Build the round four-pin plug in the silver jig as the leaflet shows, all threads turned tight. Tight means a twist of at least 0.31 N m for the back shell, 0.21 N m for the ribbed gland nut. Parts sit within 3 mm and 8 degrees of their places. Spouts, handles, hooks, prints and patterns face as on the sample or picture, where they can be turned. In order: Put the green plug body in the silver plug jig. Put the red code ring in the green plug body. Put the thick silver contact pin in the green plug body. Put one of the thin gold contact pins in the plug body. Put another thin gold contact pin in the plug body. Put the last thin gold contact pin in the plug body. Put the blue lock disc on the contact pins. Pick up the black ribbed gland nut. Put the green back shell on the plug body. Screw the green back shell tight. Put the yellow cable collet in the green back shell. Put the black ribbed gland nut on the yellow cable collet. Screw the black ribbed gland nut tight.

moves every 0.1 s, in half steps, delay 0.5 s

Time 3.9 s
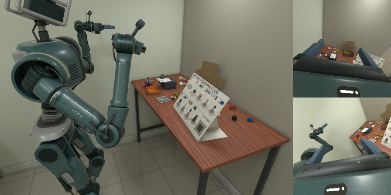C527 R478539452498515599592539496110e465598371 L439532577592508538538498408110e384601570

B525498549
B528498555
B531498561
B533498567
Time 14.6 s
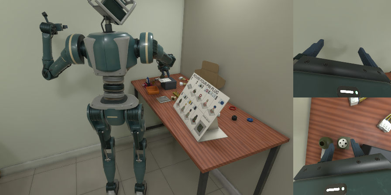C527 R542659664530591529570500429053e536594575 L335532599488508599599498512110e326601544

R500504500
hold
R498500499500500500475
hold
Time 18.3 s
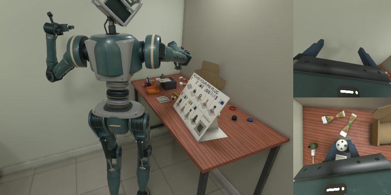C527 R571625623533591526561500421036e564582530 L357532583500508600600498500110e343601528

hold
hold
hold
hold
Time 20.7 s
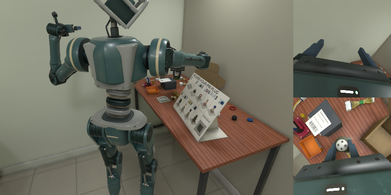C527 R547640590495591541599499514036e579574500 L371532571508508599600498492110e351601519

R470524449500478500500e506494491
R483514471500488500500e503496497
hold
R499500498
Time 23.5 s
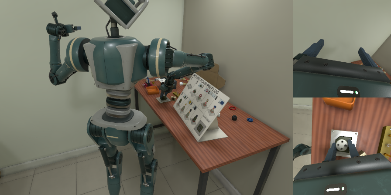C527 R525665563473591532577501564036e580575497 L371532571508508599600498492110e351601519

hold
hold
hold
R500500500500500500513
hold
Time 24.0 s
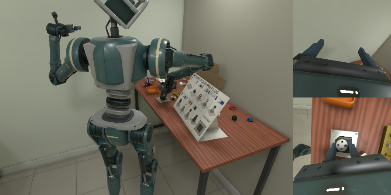C527 R524666564473591531577501564036e580576497 L371532571508507599600498492110e351601519

hold
hold
R500498500
R500486500
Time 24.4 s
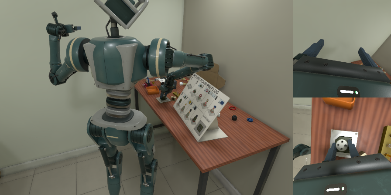C527 R524666564473591532577501564041e580576497 L371532571508508599600498492110e351601519

R502466501
R508438500498504499500
R518416503496510501513
R542410507489524501500
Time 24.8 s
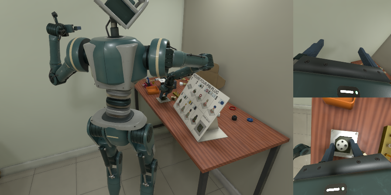C527 R524665563473591532577501564049e580576497 L371532571508508599600498492110e351601519

R563412511485534500500e518452480
R574412511485540500500e516450479
R576412512485542500500
R576412512485542500500
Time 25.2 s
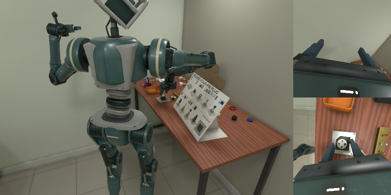C527 R527651564475592531580502559053e583570494 L371532571508507599600498492110e351601519

R576414510487542501500
R579418506488544499500
R586426502488546497500
R597442493488546497500
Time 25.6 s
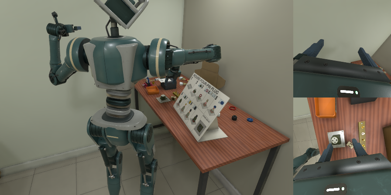C527 R541635566483595527593507536062e587560489 L371532571508508599600498492110e351601519

R606460483491546496500
R611478471493546496500e511486468
R611492465493544496500
R611500463493544494500
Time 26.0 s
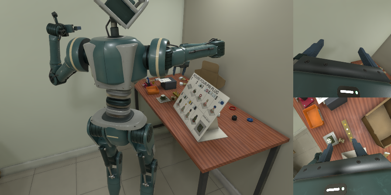C527 R558617568492597523600507504062e589553486 L371532571508508599600498492110e351601519

R614502462496544493500
R614502462498544493500
R612502461498542493500
R610508459498544491500
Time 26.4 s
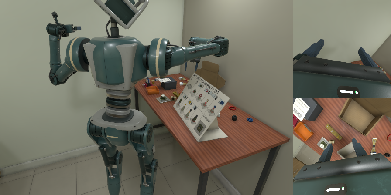C527 R582611563501598518595504470062e591551479 L371532571508508599600498492110e351601519

R604520457500546492500
R593542452501548490500e504506486
R582562449501548488500
R568576448503546488500
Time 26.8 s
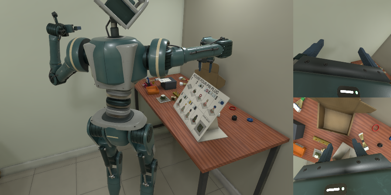C527 R609612554512598512579498438062e592552473 L371532571508508599600498492110e351601519

R557586447505542489500
R551590449507542489500
R551590449507542489500
R551590449507542487500
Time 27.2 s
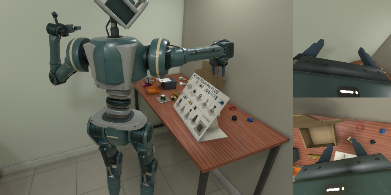C527 R628622544523597507552493415062e593554470 L371532571508508599600498492110e351601519

R549590449508540486500
R546588452509538488500
R542582457509534490500
R525566476506520493500
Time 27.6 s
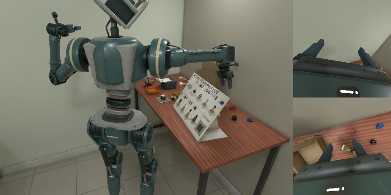C527 R638639534531595503526495404062e594560467 L371532571508508599600498492110e351601519

R508546492
R500522500501500498500
hold
hold
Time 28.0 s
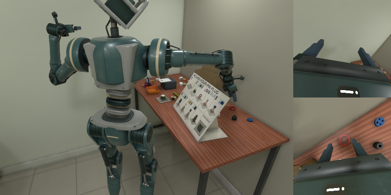C527 R648658523539592499498499400062e593567470 L371532571508508599600498492110e351601519

R498514506
R497528510
R497534510
R501530504
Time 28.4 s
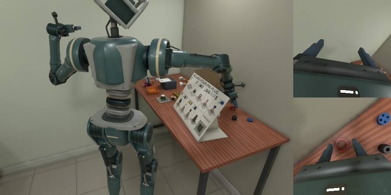C527 R649664522541591498495501400062e592570472 L371532571508508599600498492110e351601519

R500518500
R500506500
hold
R500500500500500500478
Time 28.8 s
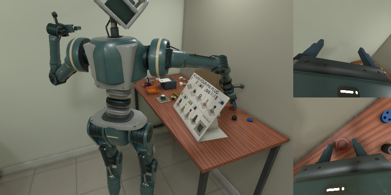C527 R648669524541591498495500400062e590574476 L371532571508508599600498492110e351601519

hold
hold
hold
hold
hold
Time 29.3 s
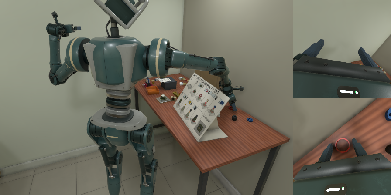C527 R648671524541591498495500400062e589575477 L371532571508508599600498492110e351601519

hold
hold
R500484500
R498464501e511468490
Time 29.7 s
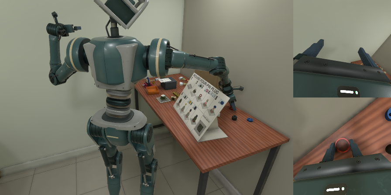C527 R648671524541591498495500400046e589575477 L371532571508508599600498492110e351601519

R489438511499496502500e514454479
R475420524499490504500
R466410536497484503500
R458410543497482503500
R455410544499482504500
R457410545499480504500
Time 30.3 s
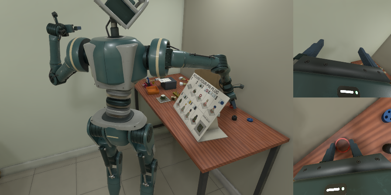C527 R647662525540592499497500400046e591570475 L371532571508508599600498492110e351601519

R457410545499480504500
R457410546499480504500
R455412546499480504500
R450414547499480504500
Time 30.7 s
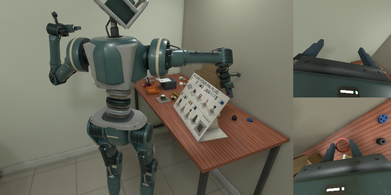C527 R639644533538592503509499400046e593561469 L371532571508508599600498492110e351601519

R440422548499480502500e496472515
R428436547499478502500e495470519
R412458545499478502500e495482519
R402476540501478502500e495490517
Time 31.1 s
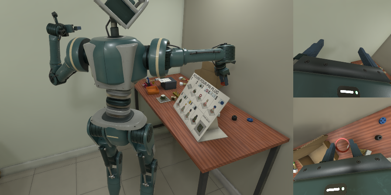C527 R629623544535593508526499403046e594556468 L371532571508508599600498492110e351601519

R397492537501480502500
R395498536499480502500
R393500536500480500500
R393500536502480501500
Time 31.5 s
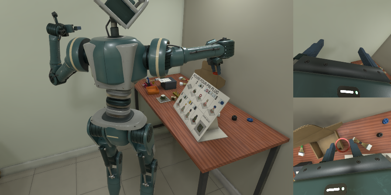C527 R614611553532594513539499408046e593551471 L371532571508508599600498492110e351601519

R394502534502480501500
R394504534500480500500e481488549
R395514530500480500500e478490550
R396526524502478501500e479502546
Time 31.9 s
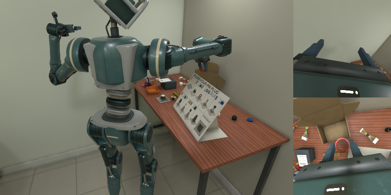C527 R592610561529594518552500415046e591550478 L371532571508508599600498492110e351601519

R403546514502478499500e481512542
R412560506502478499500
R421574496502478499500
R426582491502480499500
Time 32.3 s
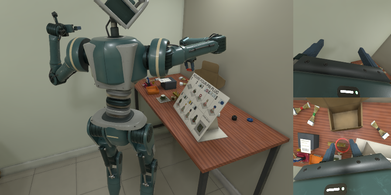C527 R569611567526594523564500423046e587548488 L371532571508508599600498492110e351601519

R431584488502480499500
R431584488503480497500e476534535
R429584487503480497500
R430584490503480497500
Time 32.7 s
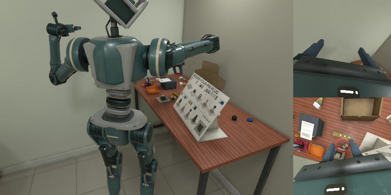C527 R550623568523593528576501435046e583552497 L371532571508508599600498492110e352601519

R442582491502484499500
R458576493502488499500
R478560496
R492540498e487520509
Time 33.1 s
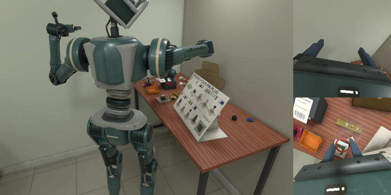C527 R535641566520592533585501447046e578560504 L371532571508508599600498492110e351601519

R500520500
hold
hold
hold
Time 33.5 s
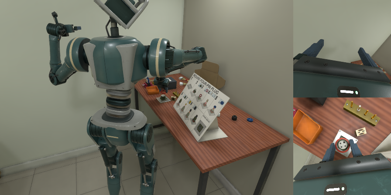C527 R525658564518591536589500455046e572570510 L371532571508508599600498492110e351601519

hold
R501500502
R503502503
R502506501
R500510500
R500512500
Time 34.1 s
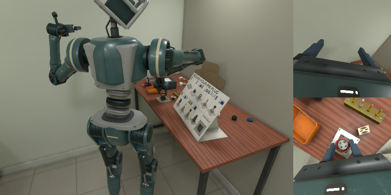C527 R525659564518591536589500455046e571571510 L371532571508508599600498492110e351601519

R500512500
R500512500
R500512500
R500512500
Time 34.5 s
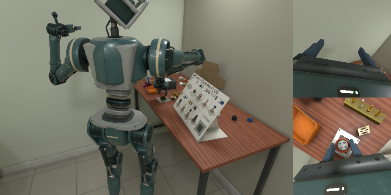C527 R526661564518591536589500455046e571572510 L371532571508508599600498492110e351601519

R500512500
R500512500
R500512500
R501512498
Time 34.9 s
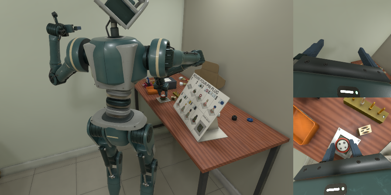C527 R526663564518591536589500455046e570573510 L371532571508508599600498492110e351601519

R500508500
hold
hold
R501504498
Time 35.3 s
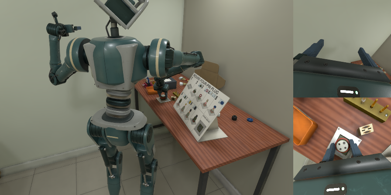C527 R526666564518591536589500455046e569575510 L371532571508508599600498492110e351601519

R501502498498500499512
hold
hold
hold
R500496500
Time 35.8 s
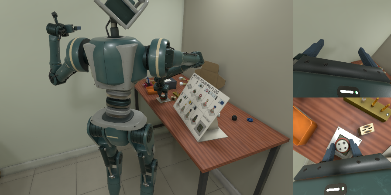C527 R526666564518591537589501455046e570575510 L371532571508508599600498492110e351601519

R499482502
R501466502
R507444504498498501500e516462494
R519434507493496502487e521446491
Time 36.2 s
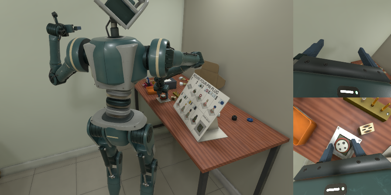C527 R526666564518592536589500455058e569575510 L371532571508508599600498492110e351601519

R548454521482494506500
R578486535470490511478
R594500545465486514500
R592504543467486514481
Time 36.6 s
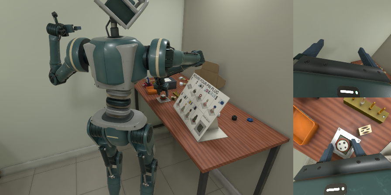C527 R526659565518592535589500455058e571571510 L371532571508508599600498492110e351601519

R589506540469486515500
R580510536472486513500
R550522523483490510500
R518530509
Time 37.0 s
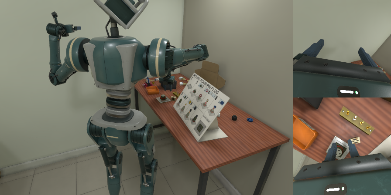C527 R541654571510598519592498461030e575564508 L371532571508508599600498492110e351601519

R504522499
R500508500501500498500
hold
R500500500
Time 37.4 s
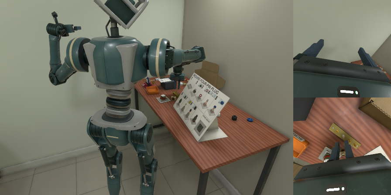C527 R557658579499600500595501470017e570569512 L371532571508508599600498492110e351601519

R502502501
R501512502
R499526504
R499532502
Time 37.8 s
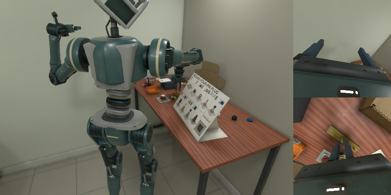C527 R557660579500600500595500470017e568571512 L371532571508508599600498492110e351601519

R500528500
R500518500
hold
hold
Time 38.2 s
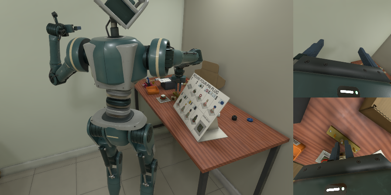C527 R557663579500600500595500470017e567573513 L371532571508508599600498492110e351601519

R500498500498500499483
hold
hold
hold
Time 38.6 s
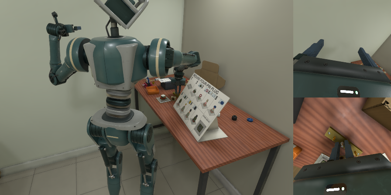C527 R557666579500600500595500470017e566576514 L371532571508508599600498492110e351601519

hold
hold
R500492500
R500484500
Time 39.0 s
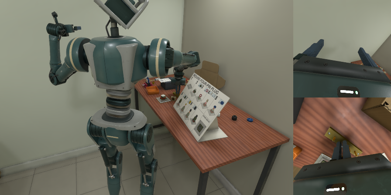C527 R557666579500600499595500470006e565576514 L371532571508508599600498492110e351601519

R500476500
R500468500
hold
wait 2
R500470500500500500500
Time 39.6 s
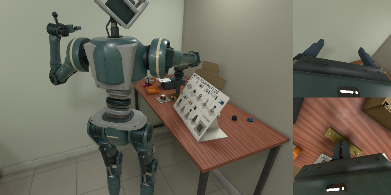C527 R557666579500600499596500470006e566575514 L371532571508508599600498492110e351601519

hold
hold
R499464502
R498458501
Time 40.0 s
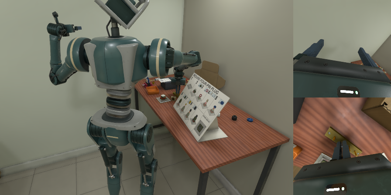C527 R557665579500600499596500471006e566575513 L371532572508508599600498492110e351601519

hold
R499464502
hold
R498466499
R500504500
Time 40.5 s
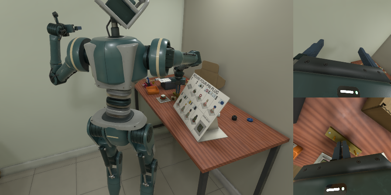C527 R557664579500600499596500471006e567574513 L371532572508508599600498492110e351601519

hold
hold
hold
hold
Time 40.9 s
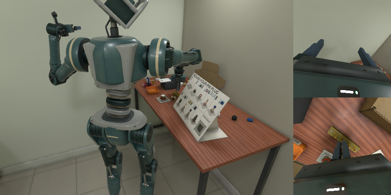C527 R557658580500600500595500470006e568571513 L371532571508507599600498492110e351601519

hold
hold
hold
hold
